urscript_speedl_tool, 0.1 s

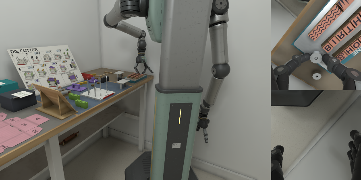R 530 774 1127, 5 100 1, -22 0 98, 126, tips 0 -75 145, 23 74 147, 0 74 147, -23 74 147. L 52 347 1417, -1 100 -1, -99 -1 -16, 22, tips 0 21 144, 23 -99 133, 0 -18 146, -23 -99 132. Base. Camera 1207, 1 34 94, 100 -2 0

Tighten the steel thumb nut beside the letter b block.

speedl(in_tool([0.000, 0.000, 0.000, 0.00, 0.00, 0.00]), a=5) # right
rq_move(0) # right
set_thumb([0.000, 0.000, 0.000]) # right
set_index([0.000, 0.000, 0.000]) # right
set_middle([0.000, 0.000, 0.000]) # right
set_ring([0.000, 0.000, 0.000]) # right
speedl(in_tool([0.005, 0.001, 0.001, 0.00, 0.01, 2.17]), a=5) # left
rq_move(247) # left
set_thumb([0.000, -0.023, -0.010]) # left
set_index([0.000, 0.025, 0.024]) # left
set_middle([0.000, 0.034, -0.020]) # left
set_ring([0.000, 0.026, 0.027]) # left
set_base([0.000, 0.000, 0.00])
